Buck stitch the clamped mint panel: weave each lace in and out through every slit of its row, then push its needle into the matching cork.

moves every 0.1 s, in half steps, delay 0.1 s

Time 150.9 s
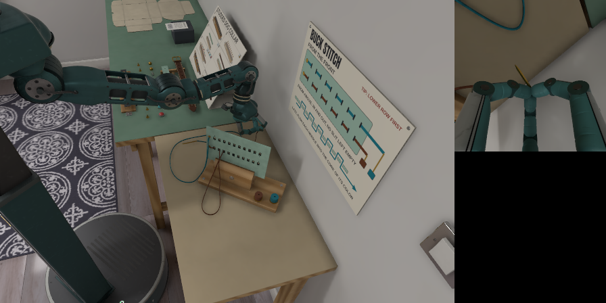C548 R540705462549587501575457551000t500493636i509505637m493504637e464650445

R494490477463448508500
R491490473461450512500
R487490466458452518500
R484488464457454522500
R480490462455458523500
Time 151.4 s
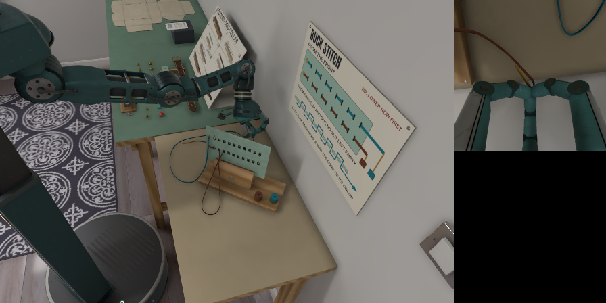C548 R538702454540591491544490589000t500493636i509505637m493504637e463650447

R474490457455462525500
R473488453453464527500
R469488450450468531500
R465490450450472533500
R461492452450476531500
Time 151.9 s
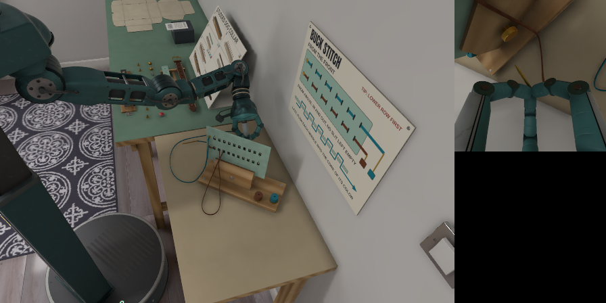C548 R530699441523590462508537593000t500493636i509505637m493504637e460654449

R459494453451480529500
R462500458457486526500
R466506464464490520500
R471510473472492515500
R478512482483494510500
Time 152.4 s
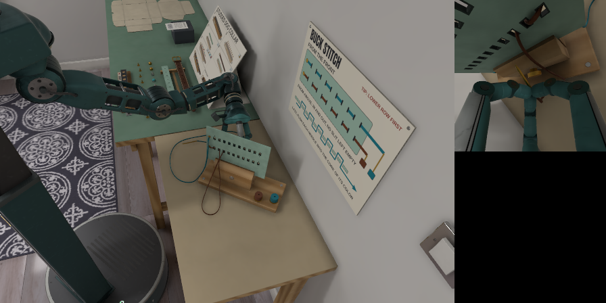C548 R520698429511573433483568571000t500493636i509505637m493504637e453665449

R487508491491498505500
hold
R500500500
hold
hold
R499492492500498502500
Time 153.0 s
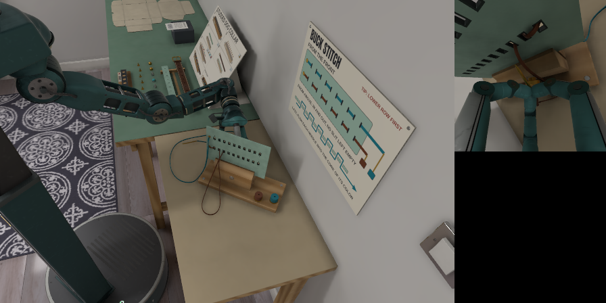C548 R518699427510570429479571567000t500493636i509505637m493504637e451669448

R498486484500496504500
R496486481
R496488485
R495490489
R495490489
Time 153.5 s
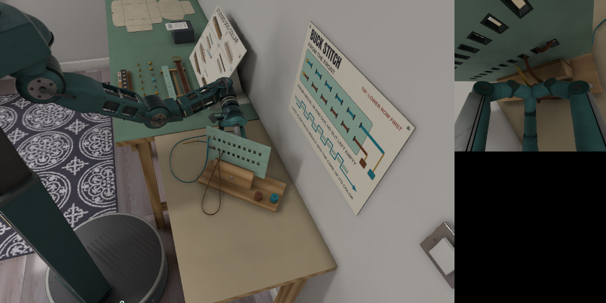C548 R517697424510570429477571567000t500493636i509505637m493504637e449672446

R493490489498500500500
R493490489496500502500
R495490487496500502500
R495490487496500502500
R495492489494500503500
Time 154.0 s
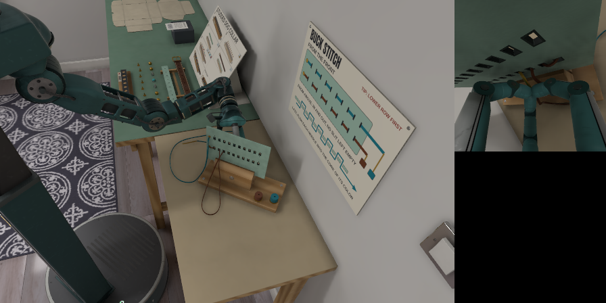C548 R516694421510569428477572565000t500493636i509505637m493504637e448675444

R497496494492500503500
R498500496487500505500
R500502498487500507500
R498502498487500505500
R498504496490500503500
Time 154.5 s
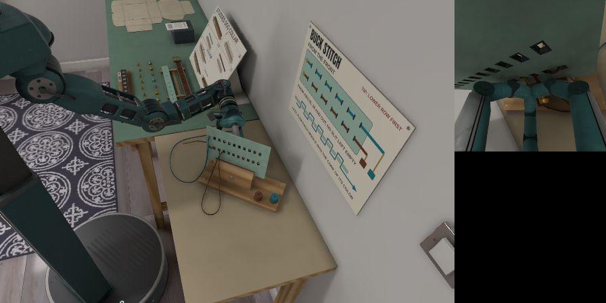C548 R515693420507562422474576559000t500493636i509505637m493504637e448674444

R498502496494500503500
hold
hold
hold
hold
R500506498
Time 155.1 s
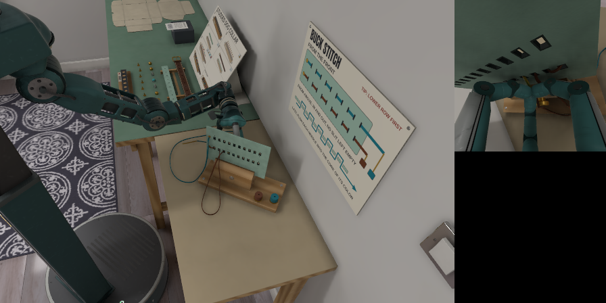C548 R515693419506559419472579555000t500493636i509505636m493504637e448674445

R500510498
R502514500
R504518504t500502498i495497497m504498497
R505524509t500502499i496497498m503498498
R507528511
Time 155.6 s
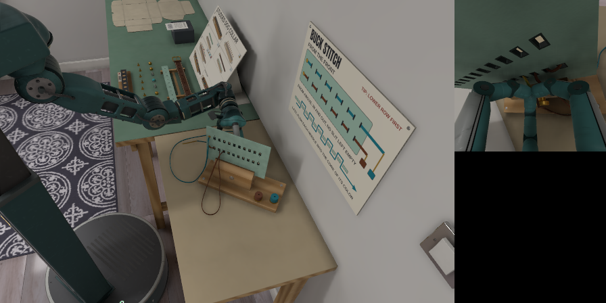C548 R515693420506558419473579555001t500493636i509505636m493504636e449673445

R507528511t500501500i496498499m502499499
R505522509
R502516504
hold
Rm501499499
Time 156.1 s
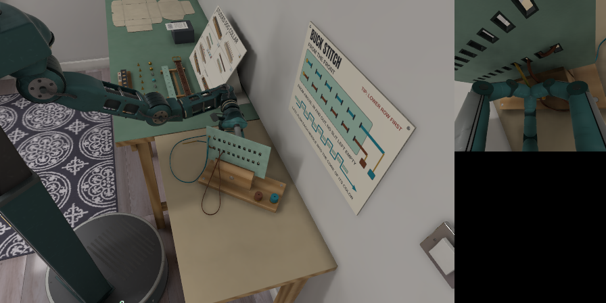C548 R516697422506558419472579555000t500492637i508505636m493504637e450670447

hold
hold
hold
hold
R500490502
R500480502t500503498i496498498m504498497
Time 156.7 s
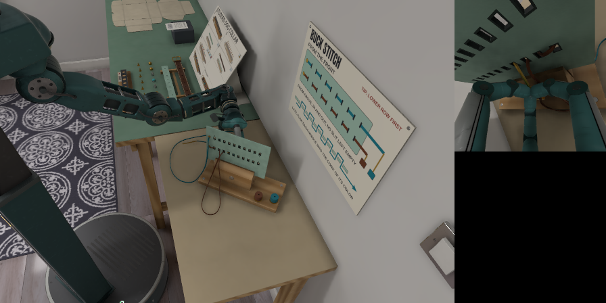C548 R516697422506558419472579555000t500492637i508505636m493504637e450670447

R498474498t500505497i494497496m506497496
R497474494t500503498i496498497m504498497
R495478493i496498498
R495482493
R497486494
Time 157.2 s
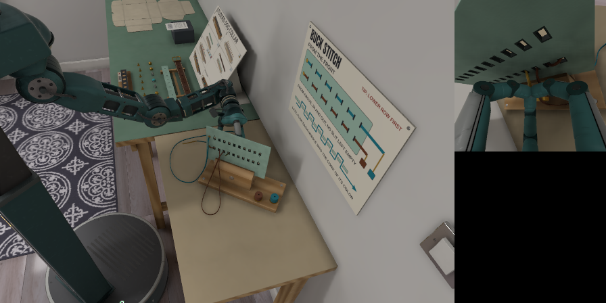C548 R516692421506559419472579555000t500493637i508505637m494504636e449672446

R499488494
R499490494
R496492496
R496490496
R496490496
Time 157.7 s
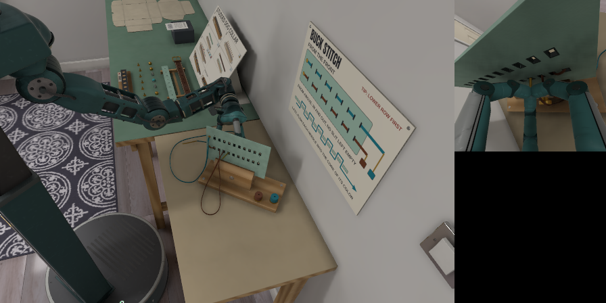C548 R515689420506559419472579555000t500493637i508505637m494503636e448673445

R496490496
R496490496
hold
hold
hold
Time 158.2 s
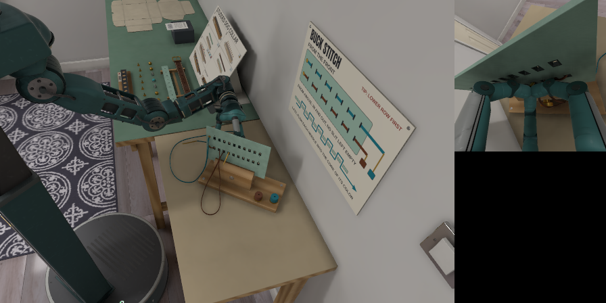C548 R514686419506559419472579555000t500493636i508504637m494503636e448674445

hold
hold
Rm503498498
hold
hold
Rt500503498
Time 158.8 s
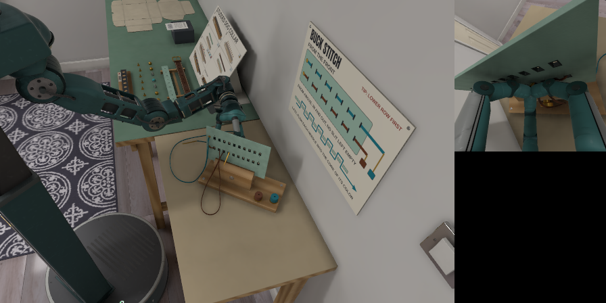C548 R514686419506559419472579555000t500493637i508504637m494504636e448674445

Rt500501499i498499498m501499499
Rt500496500i502501499m497502500
Rt500492500i506503500m493504500
Rt500492500i506504500m493504500
Rt500495500
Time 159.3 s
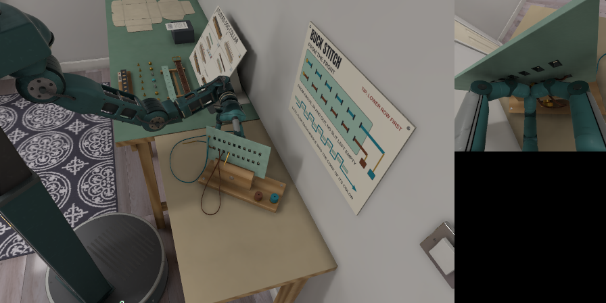C548 R514686419506559419472579555005t500489637i509505636m491505636e448674445

hold
Rt500498500
hold
hold
Ri501501500
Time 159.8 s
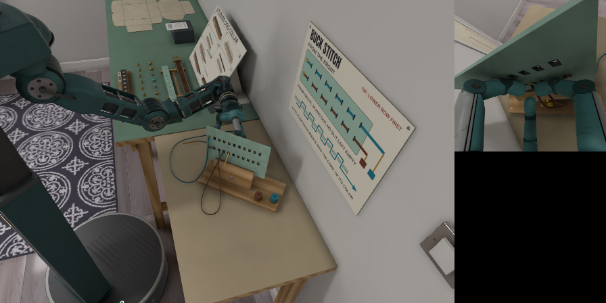C548 R514686419506558419472579555015t500484636i513508636m486508636e448674445

R504500504
R507502513
R508502519
R508500523t500501500
R507494529
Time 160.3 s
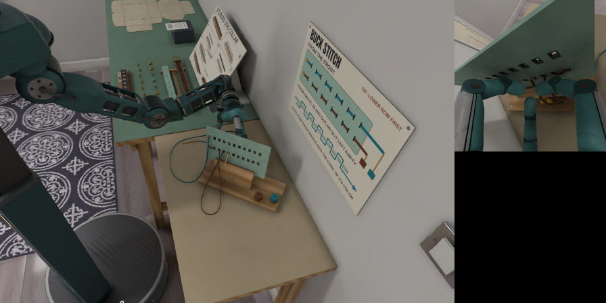C548 R515687421506558419472579555017t500483636i515508636m486508636e449672446

R504486535502500500500
R507492529508496503500
R510508517513490507500
R515522510523484512500
R517532512530478517500
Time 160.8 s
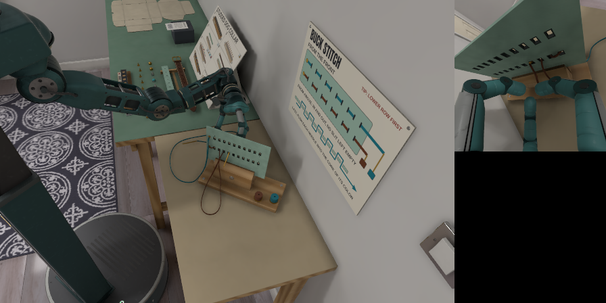C548 R517686428507562422468575558016t500484636i515508636m486508636e451667450

R516540524536472520500
R512548535538466522500
R507550547540462522500
R500550554540460522500
R492548559540458520500
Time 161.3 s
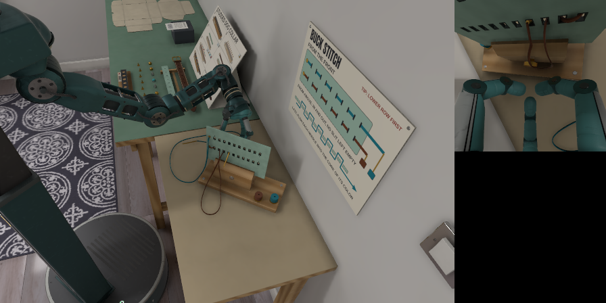C548 R521698437510585449439546565016t500484636i515508636m486508636e448672447

R486548561538456520500
R478544560536456518500
R474540558534460518500
R474534552531466515500
R477528542525472513500
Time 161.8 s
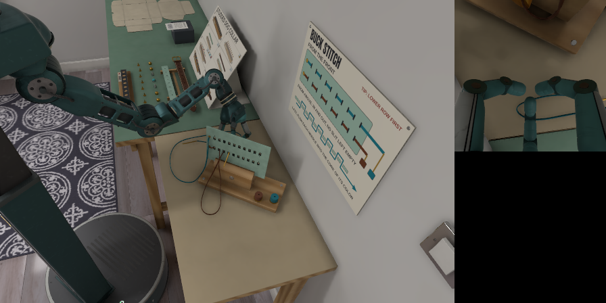C548 R517710454506598484412513545016t500484636i515508636m486508636e443680442

R481520528519478508500
R486514519513486505500
R491508509508494503500
hold
R500500500502500500500
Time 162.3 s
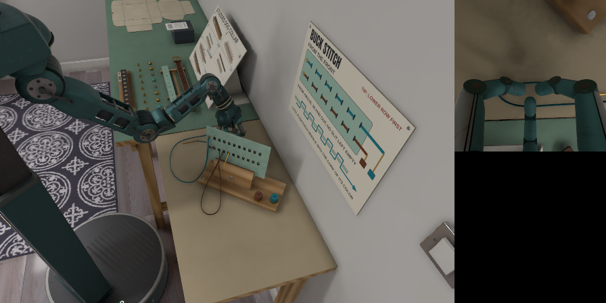C548 R512716461500600499405501530016t500484636i515508636m486508636e440683440

hold
hold
R500512500
R502524498
R502530498
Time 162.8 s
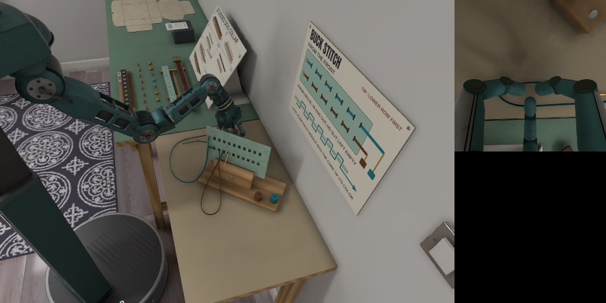C548 R512716461500600500405500530016t500484636i515508636m486508636e440684439

R500526498
R500522498
R500518498
R500512500
hold
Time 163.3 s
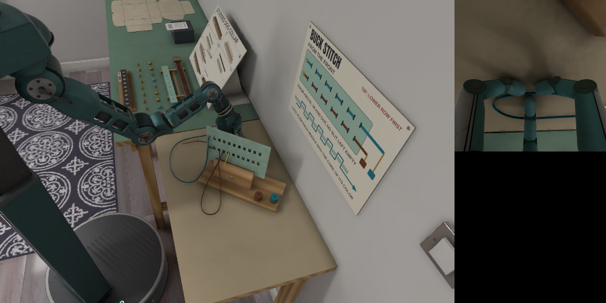C548 R512723461500600500405500530016t500484636i515508636m486508636e439685438

hold
Rt500504500i497498500m503498500
Rm504498500
Rt500504500i496498500
Rt500504501i496498501m504498501
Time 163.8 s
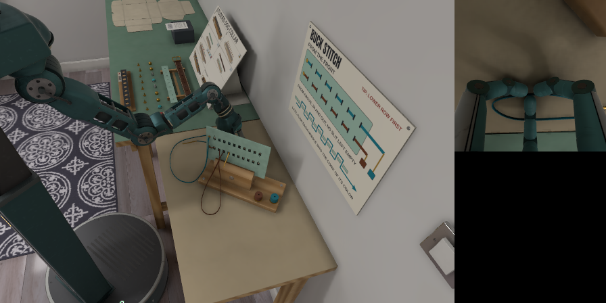C548 R512723461501600500405500530010t500487636i512507636m489506636e439685438

Rt500504501i496498501m504498501
Rt500504501i496498501m504498501
Rt500505500i496498500m504498500
Rt500505500i496497500m505497500
Rt500506499i495497499
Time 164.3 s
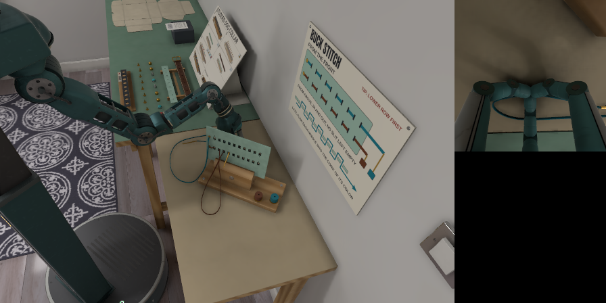C548 R512723461501600500405501530000t500492637i508504637m493504637e439685438

Rt500501499i494497499m506497499
Ri494496498m502499498
Rt500503497i497498497m503498497
Rt500505497i496498496m504497496
Ri496498497
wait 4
R496504496
R492496485
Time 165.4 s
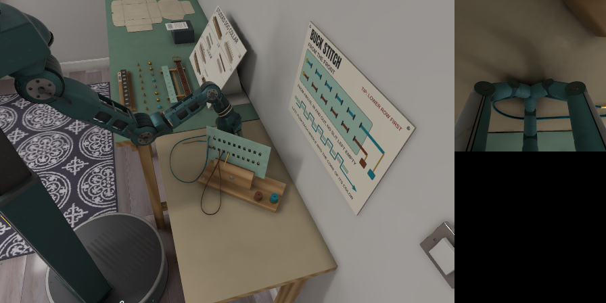C548 R512723461501600500405501530000t500493638i507504638m493504638e439685438

R489492475500498502500
R489490471500492500500
R489494471500486500500
R487498466500478500500
R486502464500476500500
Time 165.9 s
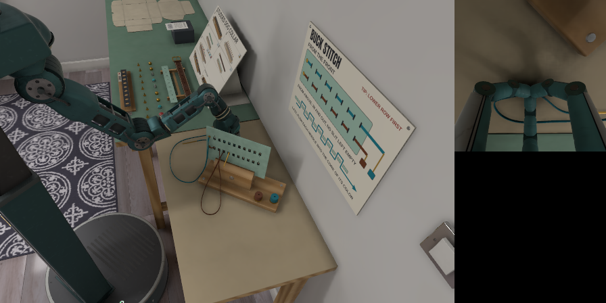C548 R510721455500600500403500525000t500493638i507504638m493504638e436688435

R487502470500480500500
R491502475500486500500
R492506479
R494508483500498502500
R497506492
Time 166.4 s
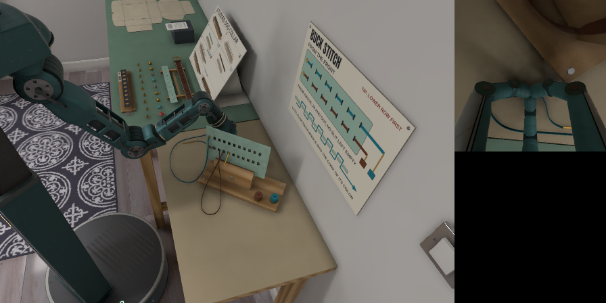C548 R507722447501600500400501509000t500493638i507504638m493504638e432692429

hold
hold
R498504496500500500500t500503497i497498497m504498497
Rt500498498i502501498m499500498
Rt500491499i507504499m493504498
Rt500488500i510506499m491505499
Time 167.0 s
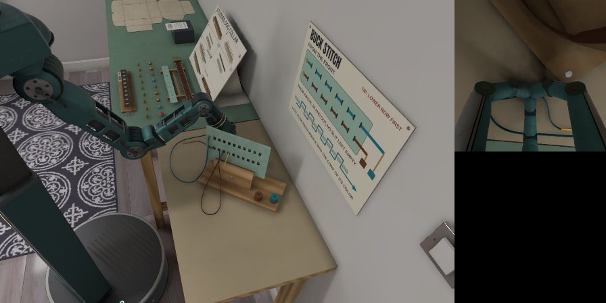C548 R507722447500600500400500509000t500492638i506504637m493504638e432692429

Rt500491500i512507502m492505500
Ri513507503
Rt500499499i513508505
Ri514508505
Ri514508506
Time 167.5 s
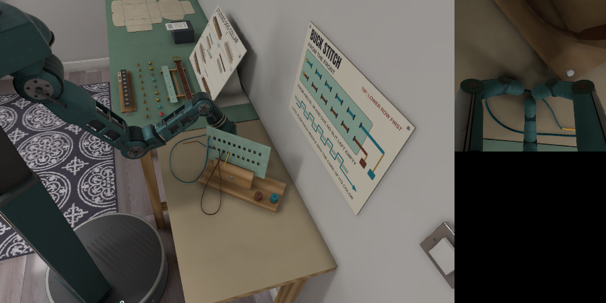C548 R507722447500600500400500509017t500481637i511506632m483510636e432692429

Ri515508507
R495500489i515509507
R493490489i515509508
R495478489i515509507
R495468491i514508506
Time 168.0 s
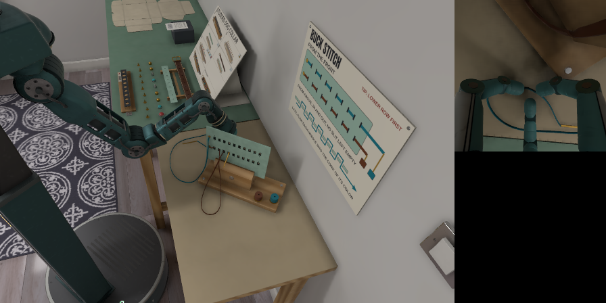C548 R507720447500600499400500509024t500481636i519511637m483510637e433691429

R500464498i505503502
R502470500i493496498
R500480502i490494496
R500488502i491495496
R500496500i495497498
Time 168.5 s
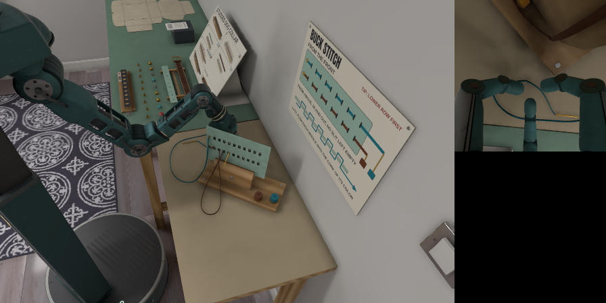C548 R506713446500600500400500509025t500481636i520512638m483510637e435690429

hold
hold
R507492509504506504500t500503500i497498500m503498500
R516484518511512511500t500501499i498499499m502499499
R525472527516520516500t500501500i498499500m502499500
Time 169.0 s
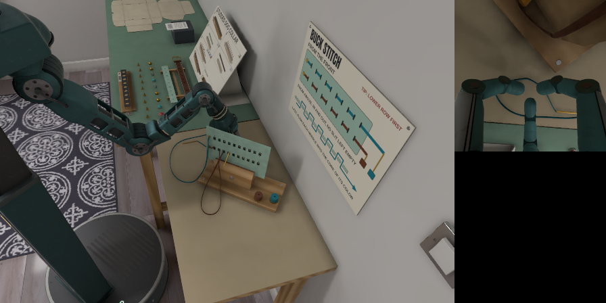C548 R507712447498600502401497512019t500482636i516509637m484509637e437689430

R529462533522528520500i498499499m502499499
R532448540530534523500t500501500
R532438540535540526500
R532432536537544526500i499499500
R531430531540544524500i500500501m499500501
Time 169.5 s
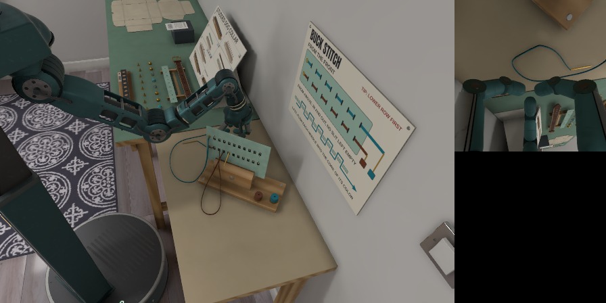C548 R515699458482594531411471536016t500483636i514508636m487508636e453674432

R529430525542544523500
R528430519542544523500
R527432513542544523500
R527434507542544523500
R526436499542544523500
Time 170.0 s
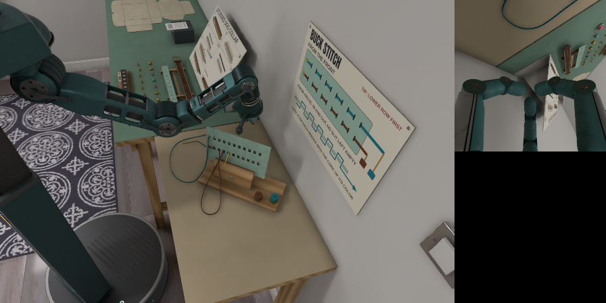C548 R523680464485570570440438550016t500483636i514508637m486508636e463661426

R527436491544542523500
R526440483544542525500
R525442476543540527500
R521444470543540527500
R518448464545538527500
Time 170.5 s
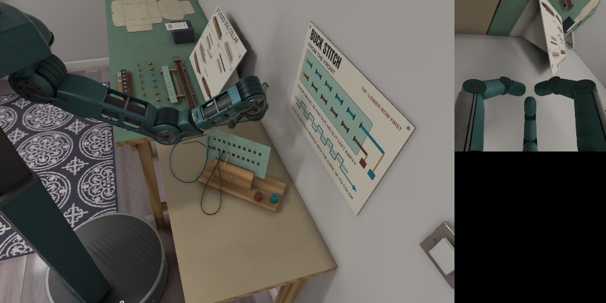C548 R530662461505536593475410536016t500483636i514508637m486508636e466659415

R515452455545536529500
R513456451545536531500
R510460447545534533500
R504466440545530535500
R501472436545528535500
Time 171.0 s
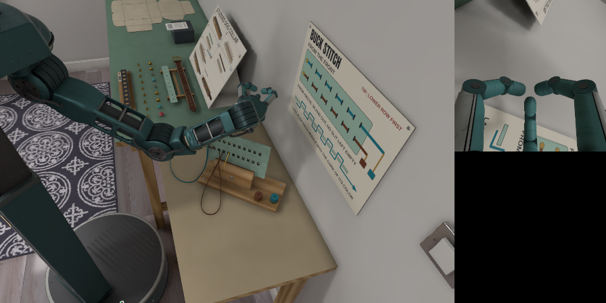C548 R535649449532502595509400499016t500483636i514508637m486508636e462664404

R497478435546526537500
R491484433546524541500
R487490432544522543500
R483498434544518545500
R481504436544514545500
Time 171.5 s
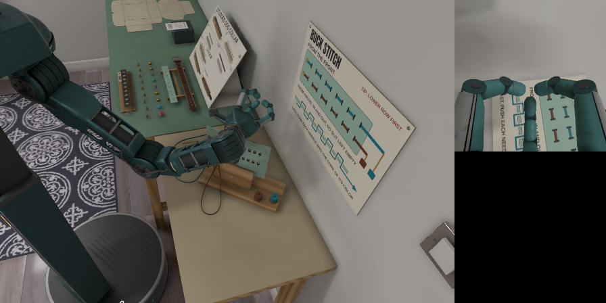C548 R533644430557483581539419456016t500483636i514508637m486508636e454672394

R477512437541512547500
R474518441541510549500
R472524445541508549500
R471532451539504550500
R470538457537502552500
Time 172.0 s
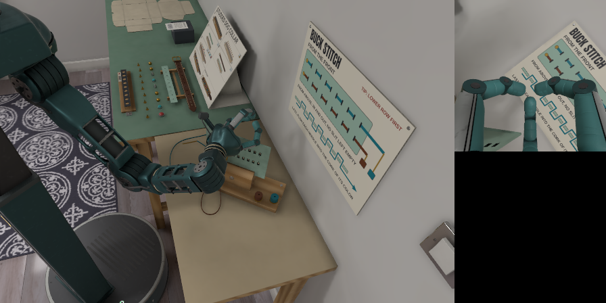C548 R527649414572484567559465428016t500483636i514508637m486508636e444680389

R470544461534500554500
R470550465533498554500
R471556471532494556500
R472560477530492557500
R474566481526490559500
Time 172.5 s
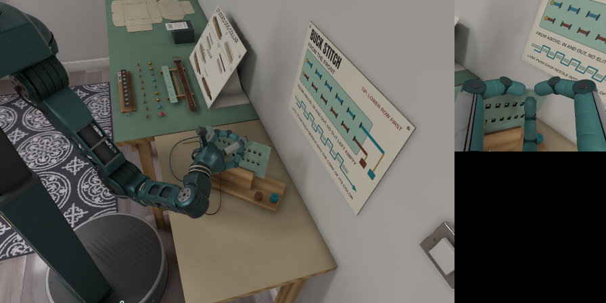C548 R519662404575501566565521427016t500483636i514508637m486508636e435686386

R475568485522490559500
R477572490520488558500
R477572493518486558500
R478568498514486556500
R482558502509488547500
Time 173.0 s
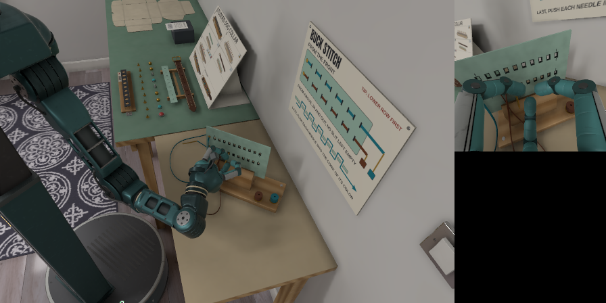C548 R512681401559525577548566442016t500483636i514508637m486508636e432687385

R484548502506488539500
R488534503503490528500
R492522503502494518500
R496512502
R498504500500500502500
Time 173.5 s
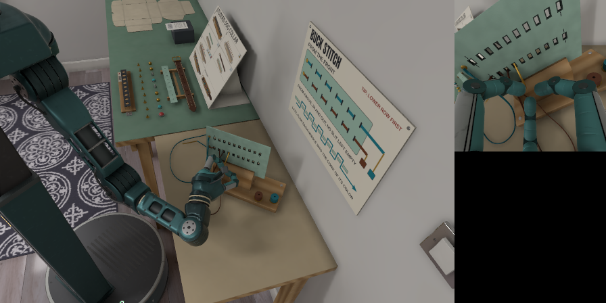C548 R508692402544535582532580449016t500483636i514508637m486508636e434685383

hold
hold
R504500502502504504500
R507500507503510508500
R509498511503516512500
R507496513504520515500
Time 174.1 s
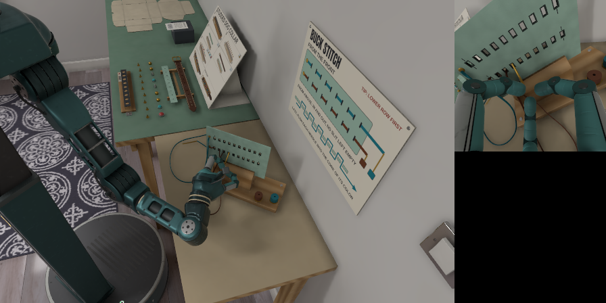C548 R509692403546536581528581448016t500483636i514508637m486508636e433687384

R505492513506524519500
R503490512508528521500
R499490510508528523500
R497492508507528525500
R493490507507528525500
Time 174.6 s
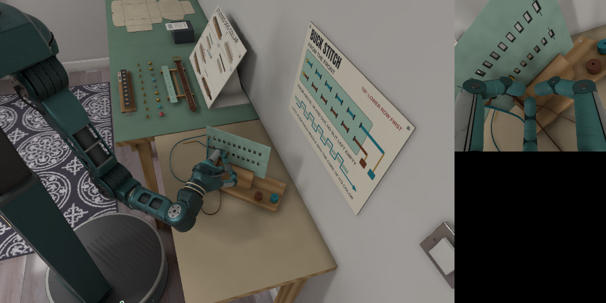C548 R510690405556542572501586449016t500483636i514508637m486508636e424694391

R491492507507528525500
R489494507507528525500
R489494505507528525500
R489496505507528525500
R491498505507526525500
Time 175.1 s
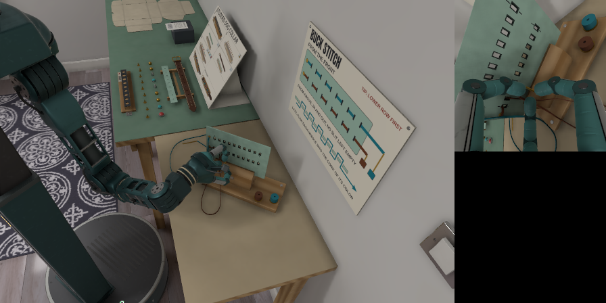C548 R508689407562552559468585459016t500483636i514508637m486508636e415699398

R493500505507526525500
R495500508508528523500
R495500508508526519500
R497500506507520513500
R506500499503514508500
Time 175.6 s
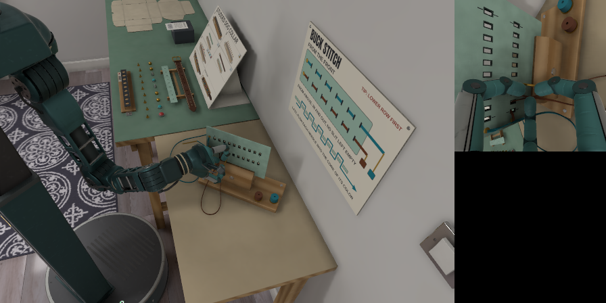C548 R507689408563561548442578476016t500483636i514508637m486508636e410701403

R515500496502508504500
R518506502
R517516510
R508516515500500500500
R498514516
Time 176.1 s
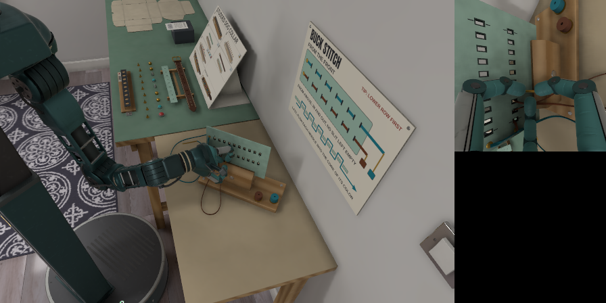C548 R510690408563563545437576482016t500483636i514508637m486508636e411701404

R501512514
R507514513
R507510507
R504504502
hold
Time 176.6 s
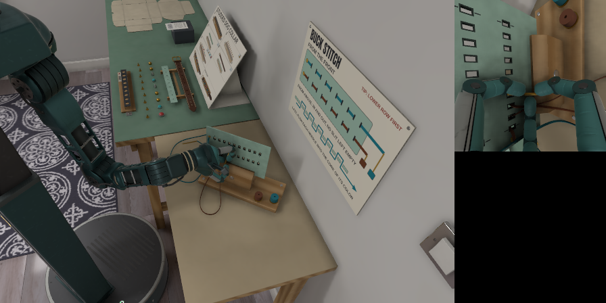C548 R511694412563563545437576482016t500483636i514508637m486508636e410702406

hold
hold
hold
hold
hold
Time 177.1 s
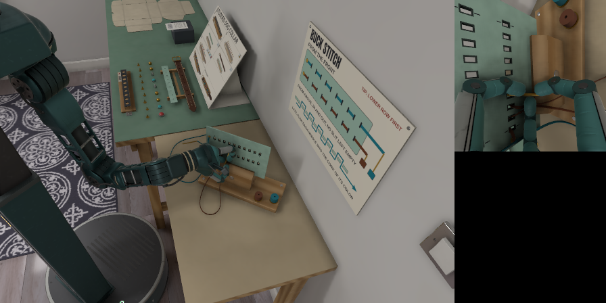C548 R511694412563563545437576482016t500483636i514508637m486508636e410702406

hold
hold
hold
hold
hold
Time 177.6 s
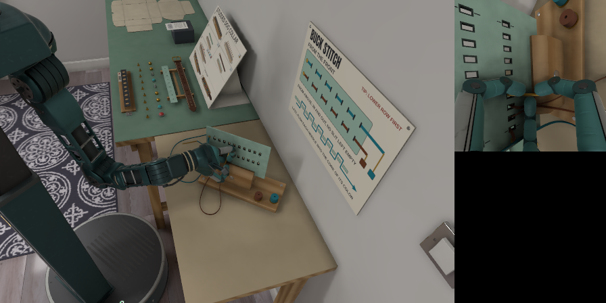C548 R511694412563563545437576482016t500483636i514508637m486508636e410702406

Rt500503501i497498500m503498500
Rt500504501i496497500m504497500
Rt500505500i495497500m504497500
Rt500505500i495497500m505497500
Rt500505500i495497500m505497500
